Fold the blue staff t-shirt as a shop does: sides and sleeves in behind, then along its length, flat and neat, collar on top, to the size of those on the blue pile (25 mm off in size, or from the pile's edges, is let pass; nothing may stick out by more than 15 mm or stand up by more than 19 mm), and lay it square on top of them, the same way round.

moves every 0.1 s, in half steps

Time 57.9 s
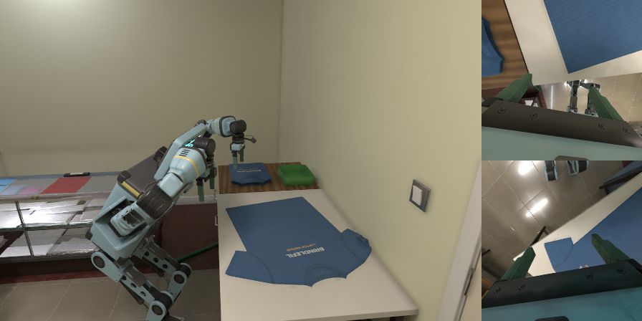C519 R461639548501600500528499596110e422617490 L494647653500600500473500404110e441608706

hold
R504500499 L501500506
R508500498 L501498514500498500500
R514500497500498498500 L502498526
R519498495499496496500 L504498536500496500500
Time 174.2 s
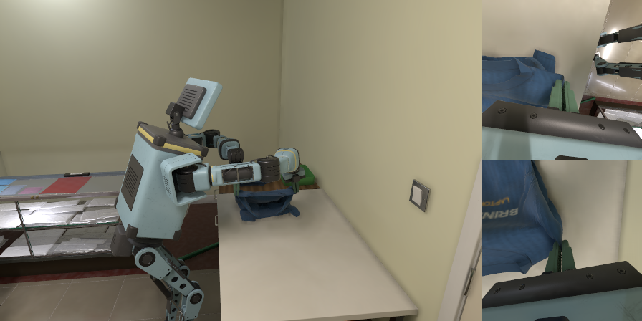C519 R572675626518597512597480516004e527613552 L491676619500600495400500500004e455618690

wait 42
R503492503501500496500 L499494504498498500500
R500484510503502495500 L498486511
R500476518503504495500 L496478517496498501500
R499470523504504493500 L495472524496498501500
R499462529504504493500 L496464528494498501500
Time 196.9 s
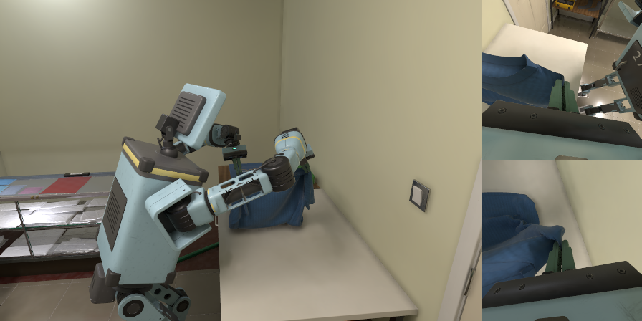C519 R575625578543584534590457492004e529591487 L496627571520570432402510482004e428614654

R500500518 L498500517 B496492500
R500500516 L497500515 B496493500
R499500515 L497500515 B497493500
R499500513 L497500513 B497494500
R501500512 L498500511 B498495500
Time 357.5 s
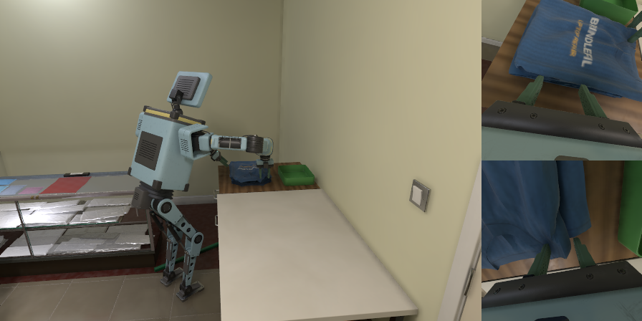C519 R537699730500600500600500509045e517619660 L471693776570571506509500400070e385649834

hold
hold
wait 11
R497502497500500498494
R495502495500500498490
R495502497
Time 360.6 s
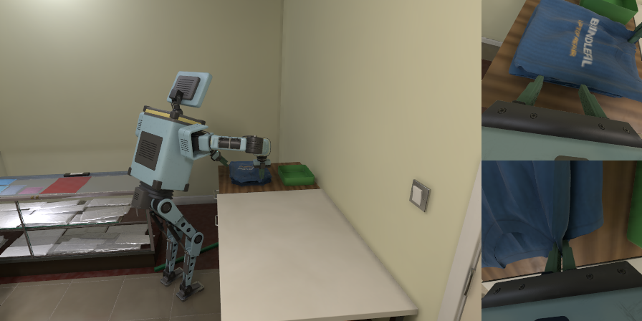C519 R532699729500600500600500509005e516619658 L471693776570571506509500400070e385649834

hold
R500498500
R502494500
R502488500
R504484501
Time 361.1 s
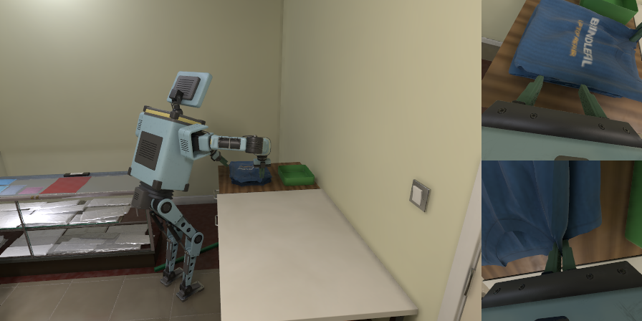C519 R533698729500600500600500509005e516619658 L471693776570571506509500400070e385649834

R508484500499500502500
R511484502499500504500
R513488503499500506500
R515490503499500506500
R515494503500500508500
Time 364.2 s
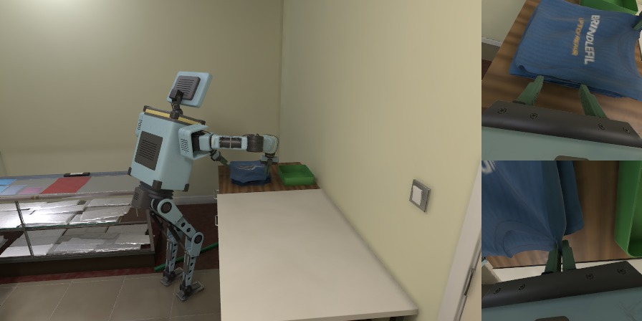C519 R541694730487599499599514509005e517619663 L471693776570571506509500400070e385649834

R500506502499500506500
R499512502499500513500
R499514502499500515500
R500512500499500513515
R506508499498500509500
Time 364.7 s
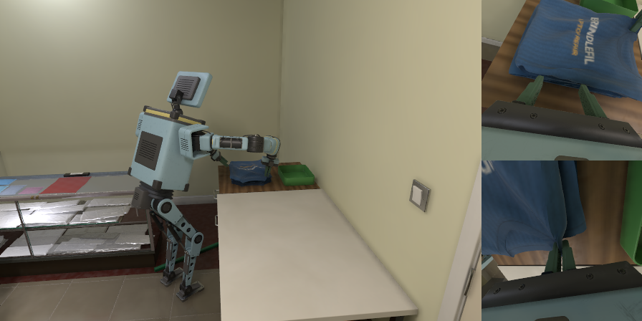C519 R540696730477597498597523509012e518621667 L471693776570571506509500400070e385649834

R511502502499500502522e501494512
R515500503501500496500
R517498502502500491500
R518498500501500487500
R523496503502500483500
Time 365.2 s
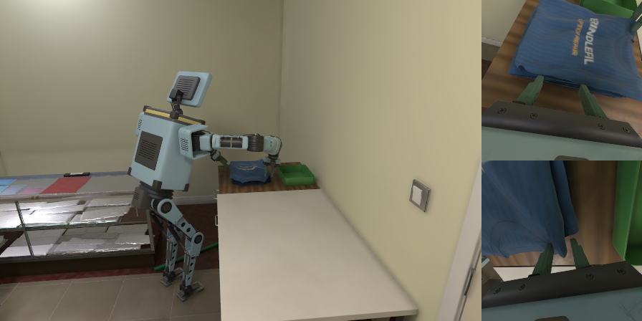C519 R544696731481598498598519509034e518620668 L471693776570571506509500400070e385649834

R527492502502500481500
R530488503502500481503
R530484503502500481500
R527478502502500483500
R517466502502500489500
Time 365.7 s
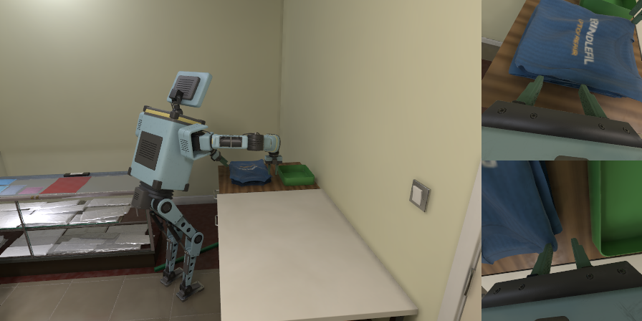C519 R551694731497600500600503509037e518617666 L471693776570571506509500400070e385649834

R505456503
R497464503500502500500
R495476505500506500500
R490478511498510500500
R487470515498514500503
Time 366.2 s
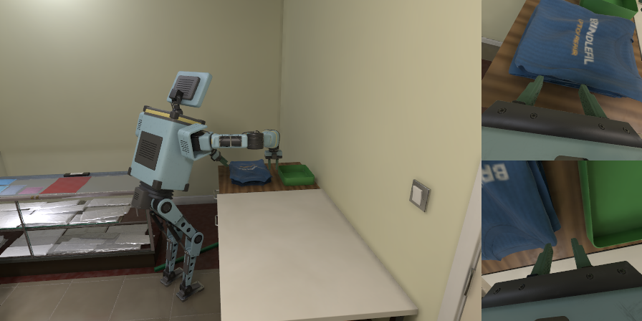C519 R552685732500600500600500506037e518615665 L471693776570571506509500400070e385649834

R484464518500516500500
R482466521500518500500
R483472523500524500500
R483476525500528500500
R483480525500532500500e502486518
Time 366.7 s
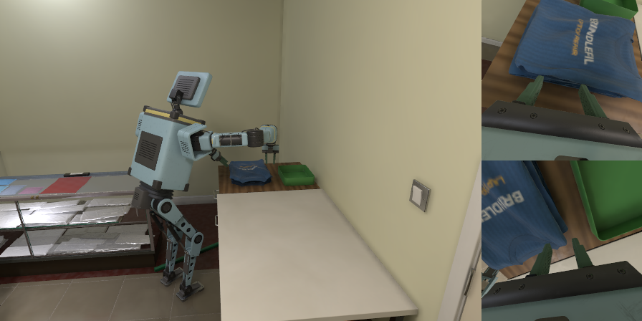C519 R547676738500600500599500485040e518612668 L471693776570571506509500400070e385649834

R485484522500534500500e500482516
R485484522500534500500e499486515
R485484524500534500500e499488515
R485494522498534500500e502498518
R487490524500534500500
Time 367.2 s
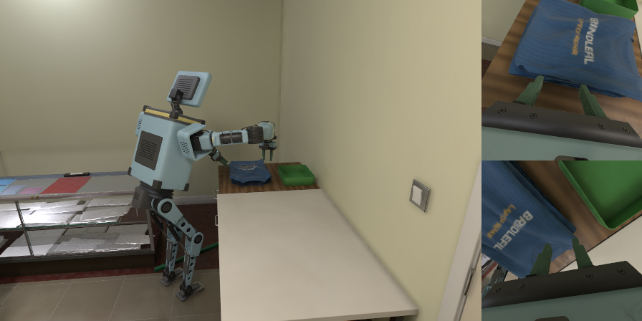C519 R543672745500600500589500455040e518608673 L471693776570571506509500400070e385649833

R488492519500530500500
R492492516500524500500
R493498514500518500500
R496500509500514500500
R499502504
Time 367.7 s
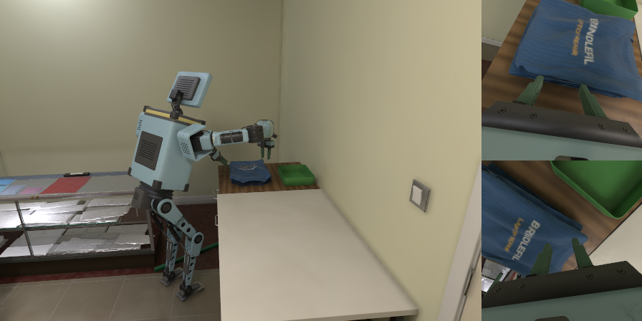C519 R540671749500600500577500437040e518608676 L471693776570571506509500400070e385649834

hold
hold
hold
R498502500500504500503
R496504499500508500506
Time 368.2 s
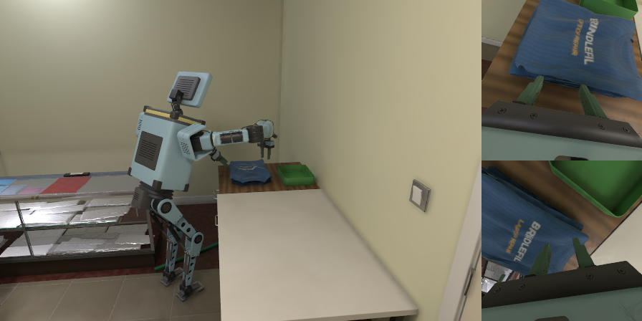C519 R540671749500600500576500435046e518608676 L471693776570571506509500400070e385649834

R495506497500514500500
R495508497500518500505
R493512497500522500500
R491516496500526500505
R491518496500528500500
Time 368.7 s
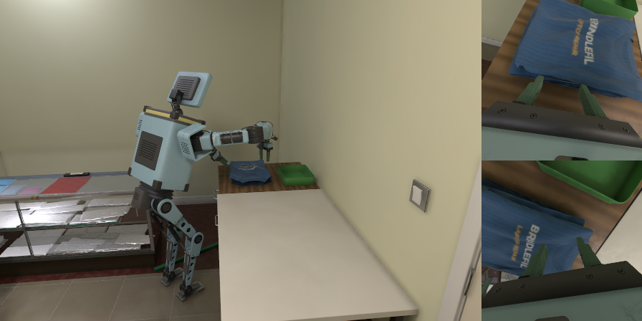C519 R538674748500600500563500423056e518609675 L471693776570571506509500400070e385649834

R491518496500528500505
R491520498500528500500
R491520498500528500505
R493520497500528500500e500500498
R493522497500528500500
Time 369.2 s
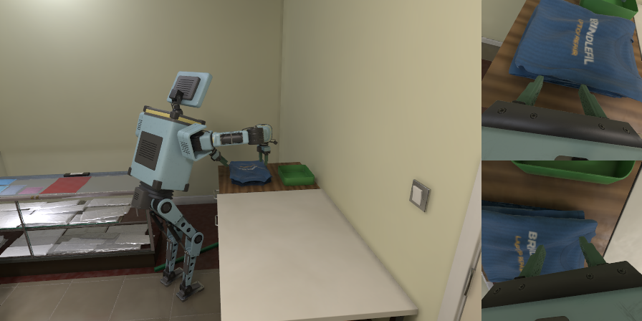C519 R536679747500600500538500408066e518610674 L471693776570571506509500400070e385649834

R493522497500524500500
R493524496500522500506
R493524496500522498500
R493526496500522500503
R493530497500520500500
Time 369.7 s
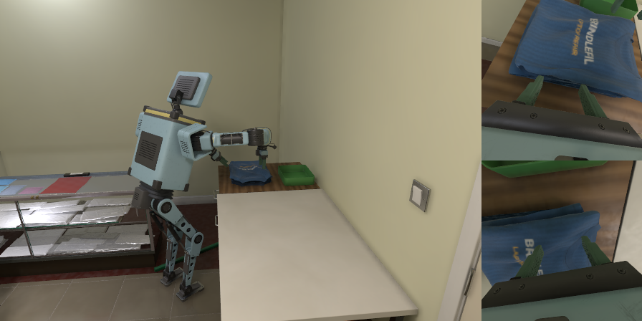C519 R534686747500600500518500402075e519612674 L471693776570571506509500400070e385649834

R498532499500520500500
R500532500500514500500
R502532500
R502526500500502500500
R504522499
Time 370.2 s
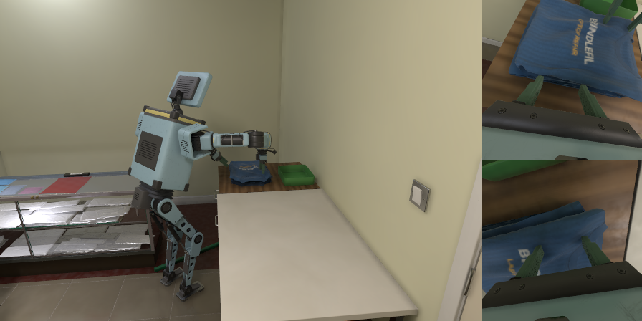C519 R534694746500600500509500400075e519616675 L471693776570571506509500400070e385649834

R508516500
R511512502
R513508503
R515506503
R516504500
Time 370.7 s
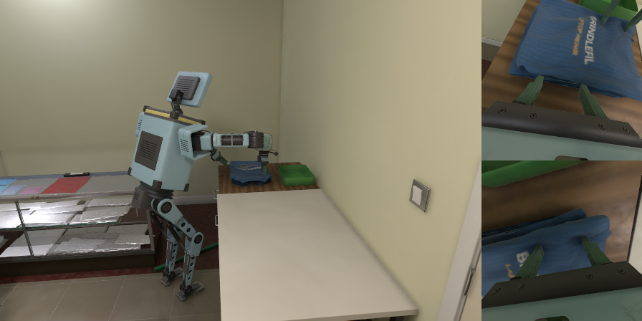C519 R538697747500600500509500400075e519617676 L471693776570571506509500400070e385649834

R519502502
R521500501
R519500502
R519500502
R519500502
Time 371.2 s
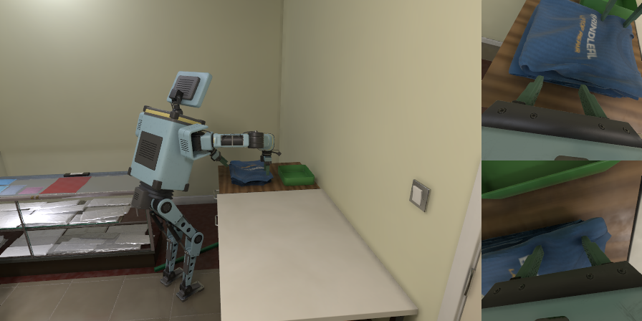C519 R542697747500600500509500400075e519618678 L471693776570571506509500400070e385649834

R519500502
R517498502
R513492501
R510484500e500486502
R506472501
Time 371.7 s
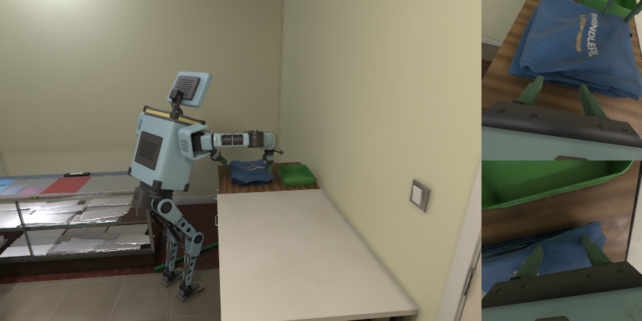C519 R546694747500600500509500400075e519617679 L471693776570571506509500400070e385649834

R502466501
R499468502
R495476503
R493474506
R490466511
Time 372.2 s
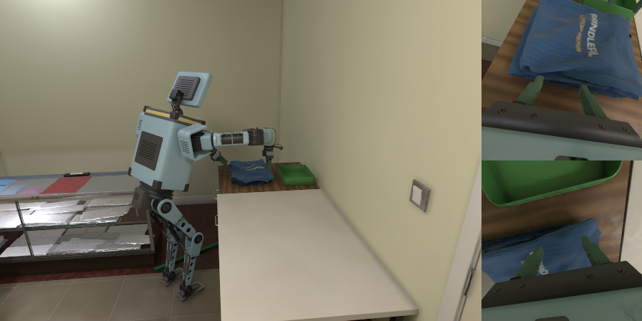C519 R545687748500600500509500400075e519614679 L471693776570571506509500400070e385649834

R487462515
R484464518
R484464520
R482466521
R481470523
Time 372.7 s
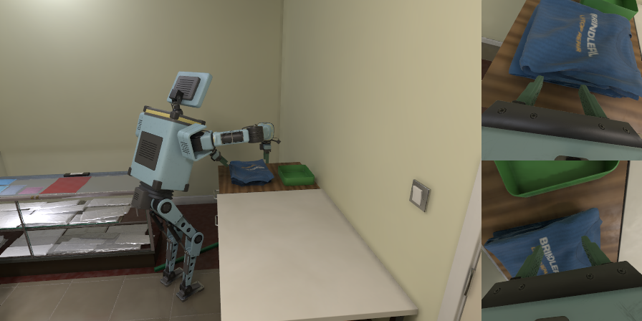C519 R541676754500600500509500400075e519610681 L471693776570571506509500400070e385649834

R480472527
R478476530
R480478527
R485484522
R490490517
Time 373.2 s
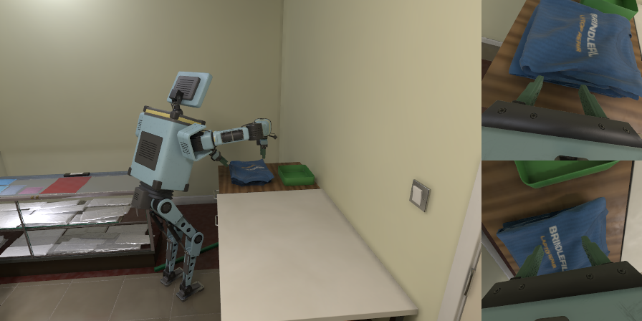C519 R536671760500600500509500400075e518607686 L471693776570571506509500400070e385649834

R494496508
hold
hold
hold
R500500500 L502496500499500502500
L502492500499500506500
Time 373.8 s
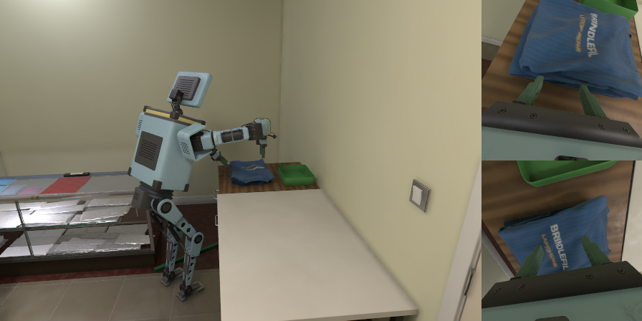C519 R535670761500600500509500400075e518607687 L471692776569572506509500400070e385649834

L505486497498500511500
L507482496499500515500
L509476494498500519500
L509474494497500521503
L511472493497500523500
